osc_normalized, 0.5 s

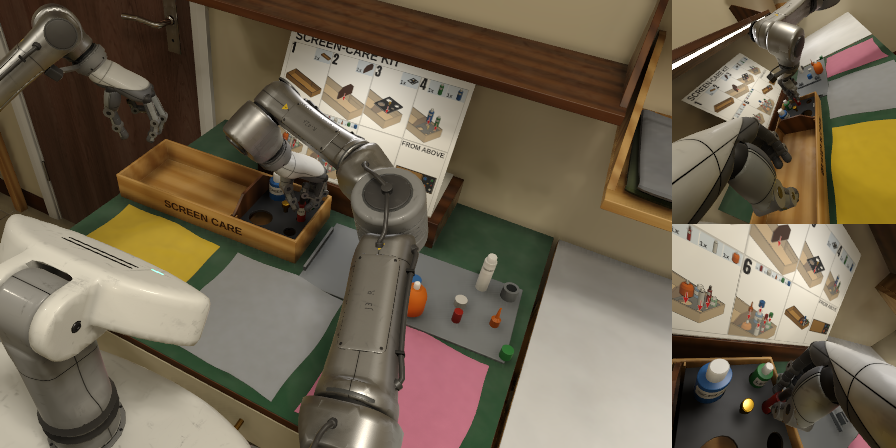R 693 72 91, 2 0 -100, 71 -71 2, 9, tips 16 36 134, 26 62 136, 6 59 135, -12 47 60. L 621 411 190, -1 0 -100, -50 86 0, 35, tips 14 -25 134, 25 -76 135, 7 -76 135, -11 -43 71. Base. Camera -114 -281 800, 72 24 -65, 39 -92 9

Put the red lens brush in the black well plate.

[0.001, -0.001, -0.044, 0.000, 0.000, 0.000, 1.00, 0.000, -0.026, 0.007, 0.001, 0.020, 0.005, -0.005, 0.007, 0.001, 0.000, 0.000, 0.000, 0.000, 0.000, 0.000, 0.000, 0.000, 0.000, 0.32, 0.000, 0.000, 0.000, 0.000, 0.000, 0.000, 0.000, 0.000, 0.000, 0.000, 0.000, 0.000, 0.000, 0.000, 0.000]
